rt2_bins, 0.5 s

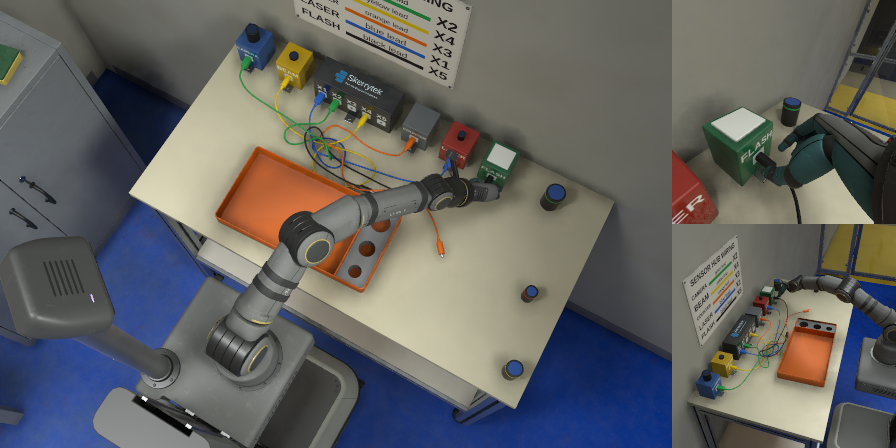R 677 -276 69, 57 12 -81, 19 -98 -1, 15, tips 13 20 105, 13 59 105, 5 37 62. Base. Camera -41 -344 1619, 28 20 -94, 50 -87 -3

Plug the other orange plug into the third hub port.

0 118 128 138 128 128 128 208 128 128 128 128 128 128 128 128 128 128 128 128
